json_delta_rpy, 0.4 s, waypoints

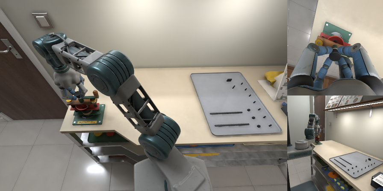R 463 467 205, 0 0 -100, -40 -92 0, 29, tips 0 -24 157, 24 0 157, 0 24 157, -25 0 157. Base. Head -3 52. Camera 16 160 733, 62 -3 -78, -5 -100 0

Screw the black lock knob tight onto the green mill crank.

{"arm": {"position": {"x": 0.0, "y": -0.7, "z": 5.9}, "rotation": {"roll": -0.1, "pitch": 0.0, "yaw": 7.0}, "grip": 0.10, "thumb": {"thumb_x": 0.0, "thumb_y": 0.9, "thumb_z": -0.4}, "index": {"index_x": -1.5, "index_y": 0.0, "index_z": -1.0}, "middle": {"middle_x": 0.0, "middle_y": -2.0, "middle_z": -1.0}, "ring": {"ring_x": 1.5, "ring_y": 0.0, "ring_z": -1.0}}, "head": {"pan": 0.1, "tilt": 0.0}}
